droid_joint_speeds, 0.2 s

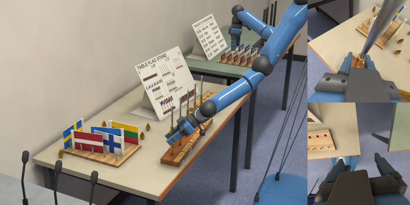R joints 20 21 95 0 -115 -20, 519 -373 1033, 0 0 -100, 0 -100 0, 94. L joints 47 28 38 42 -22 -52, 559 654 878, 68 38 -62, 48 -88 0, 40. Torso joints 817. Base. Camera -108 2367 1865, 36 -84 -40, -92 -39 -1

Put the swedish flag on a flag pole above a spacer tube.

[0.00, 0.00, 0.01, 0.00, 0.00, 0.00, 0.00, 0.08, -0.57, 1.08, -0.58, -0.45, 0.61, 0.58, 0.000, 0.000, 0.000, 0.00]
